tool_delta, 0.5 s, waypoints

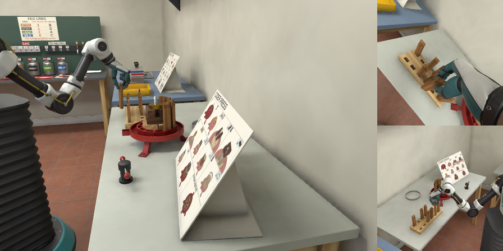R -346 262 1363, -6 100 2, 83 4 55, 10, tips 14 33 124, 23 58 125, 6 58 125, -10 42 56, -22 42 51. Base. Camera 454, 0 33 94, 100 0 0

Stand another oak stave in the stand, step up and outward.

R390551498498497455490t501511497i499495498m499493497r500500501l500500500 B500500500
